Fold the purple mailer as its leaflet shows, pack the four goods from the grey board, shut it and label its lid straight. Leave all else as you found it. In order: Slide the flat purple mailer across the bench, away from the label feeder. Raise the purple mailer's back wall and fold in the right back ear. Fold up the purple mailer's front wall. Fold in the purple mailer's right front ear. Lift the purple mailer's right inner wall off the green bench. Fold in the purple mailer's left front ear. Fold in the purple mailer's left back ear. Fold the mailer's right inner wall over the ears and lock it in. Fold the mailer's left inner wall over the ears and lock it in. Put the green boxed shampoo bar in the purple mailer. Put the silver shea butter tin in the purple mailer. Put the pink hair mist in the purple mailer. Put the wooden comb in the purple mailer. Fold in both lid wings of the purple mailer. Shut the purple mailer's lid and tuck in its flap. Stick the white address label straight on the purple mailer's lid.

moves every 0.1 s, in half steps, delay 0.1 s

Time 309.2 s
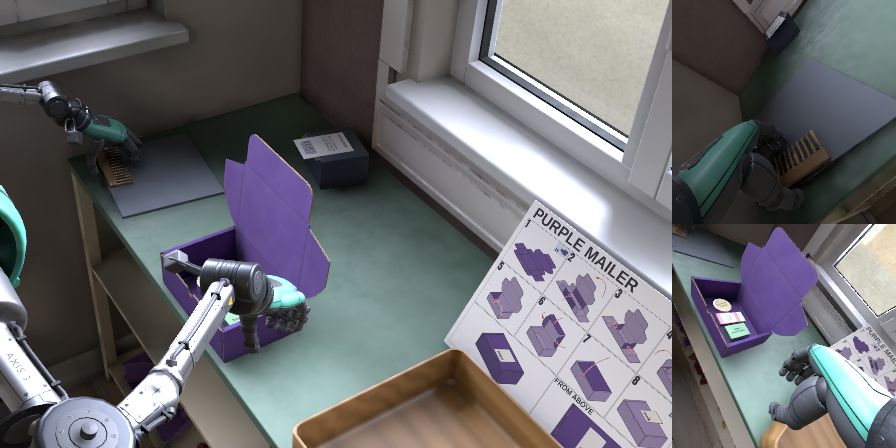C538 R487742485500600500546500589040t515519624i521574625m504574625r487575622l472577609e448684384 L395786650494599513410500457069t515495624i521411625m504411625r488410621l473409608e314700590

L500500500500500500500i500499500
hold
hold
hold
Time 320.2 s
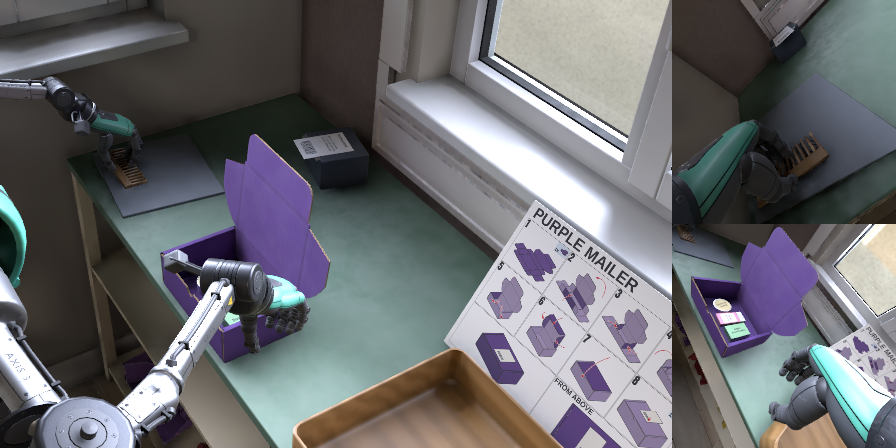C538 R487742485500600500546500589040t515519624i521574625m504574625r487575622l472577609e448684384 L400783648500600504411502455021t515475624i521439625m504438625r488439622l473415609e316702590

Lt500495500i500505500m500505500r500505500l500505500
Lt500496500i500506500m500505500r500505500l500505500
Lt500496500i500506500m500505500r500505500l500505500
Lt500496500i500505500m500505500r500504500l500505500
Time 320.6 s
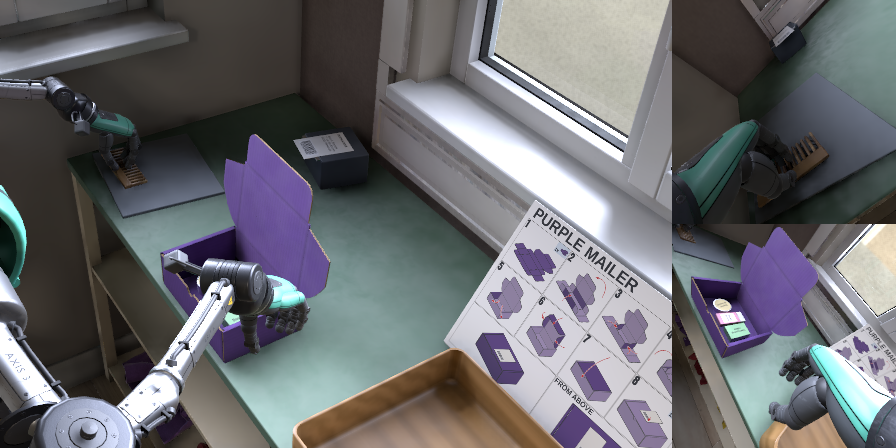C538 R487742485500600500546500589040t515519624i521574625m504574625r487575622l472577609e448684384 L400783648500600504411502455011t515470624i521444626m504443626r488445622l473421609e316702590

Lt500495500m500505500l500505500
Li500501500m500501500r500499500l500507500
L501498504499496502500t500503500i500489500m500490500r500488500l500509500
L502498509498488501500t500510500i500483501m500483500r500483500l500501500
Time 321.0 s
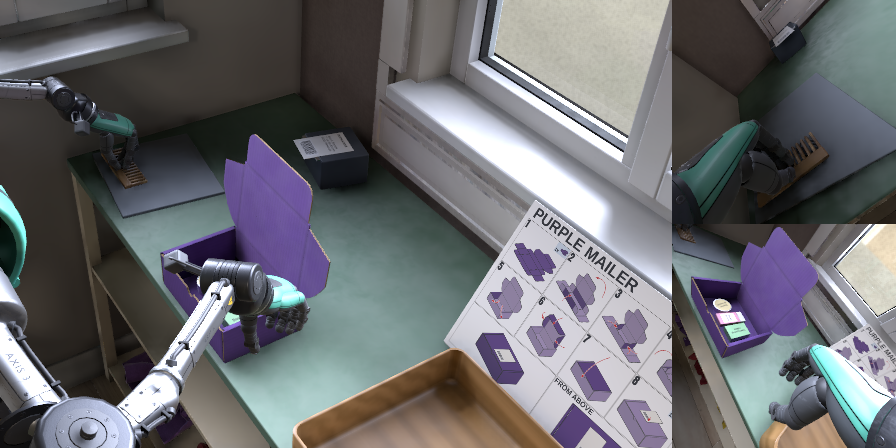C538 R487742485500600500546500589040t515519624i521574625m504574625r487575622l472577609e448684384 L400783648500600504411502454001t515464624i521448626m504448626r488448622l473429609e317702590

L502498509496486501500t500516500i500481500m500480500r500481500l500492500
L499500504498492501500t500518500i500480499m500484500r500483500l500485500
Lt500518500i500481499m500482500r500482500l500483500
Lt500514500i500486500m500486500r500486500l500488500
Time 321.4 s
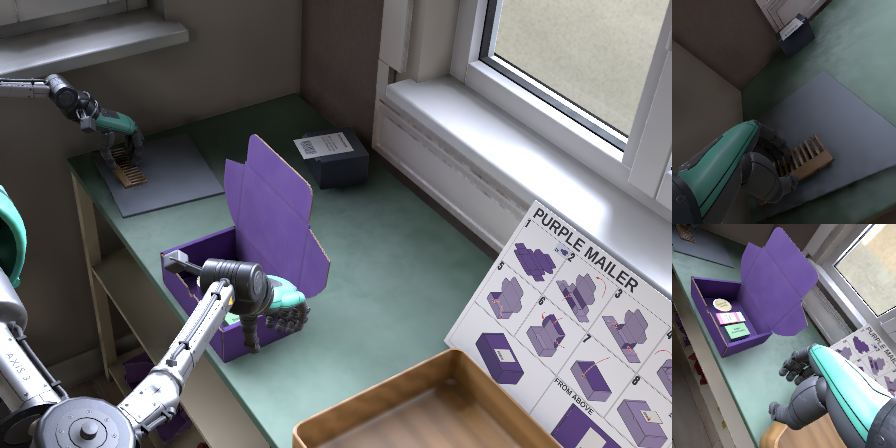C538 R487742485500600500546500589040t515519624i521574625m504574625r487575622l472577609e448684384 L400783649499600502414500448036t515479625i521428626m504427626r488427622l473423610e318702590

Li500492500
Lt500503500
hold
hold
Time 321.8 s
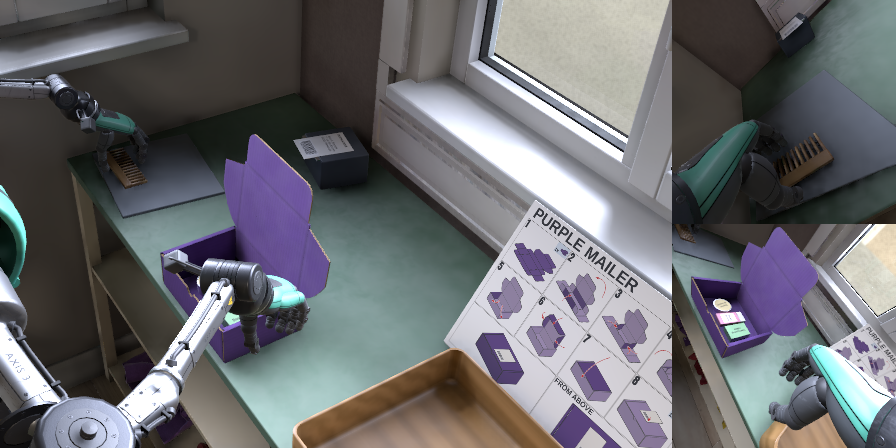C538 R487742485500600500546500589040t515519624i521574625m504574625r487575622l472577609e448684384 L400783649499600502414500448064t515493625i521413626m504413626r488413622l472411609e318702590

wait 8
L500504500
L499510502
L500516500
L502514501
L500508500
